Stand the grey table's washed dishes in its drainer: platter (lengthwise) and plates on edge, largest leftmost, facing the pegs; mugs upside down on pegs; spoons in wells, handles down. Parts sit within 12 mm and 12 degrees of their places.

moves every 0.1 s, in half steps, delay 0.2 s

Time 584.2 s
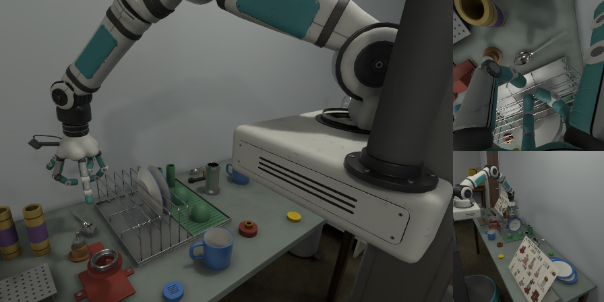C522 R405598418493600506561499579022t500481633i612463629m511515632r489515632l387463629e485471392

hold
hold
R492518508
R482542516
R473562521498500499500
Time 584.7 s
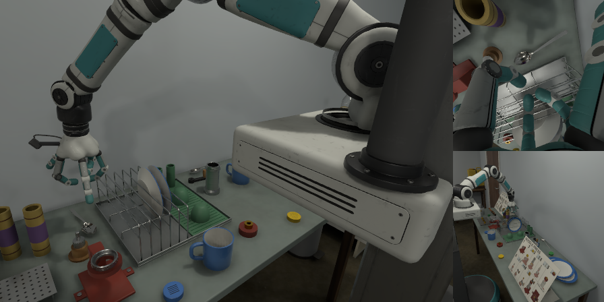C522 R404598418493600506561499579022t500481633i612463629m511515632r489515632l387463629e485472392

R471570522498498499500
R480572515498498499500
R490568509
R498564504
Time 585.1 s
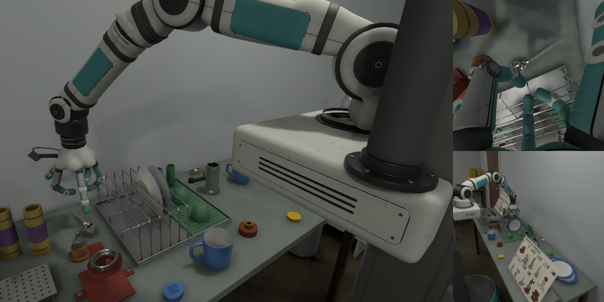C522 R398612422495600504560500580022t500481633i612463629m511515632r489515632l387463629e480491395

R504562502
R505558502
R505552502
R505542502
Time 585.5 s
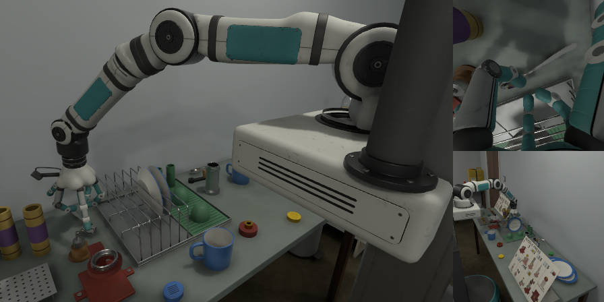C522 R398626423495600504560500580022t500481633i612463629m511515632r489515632l387463629e479504396

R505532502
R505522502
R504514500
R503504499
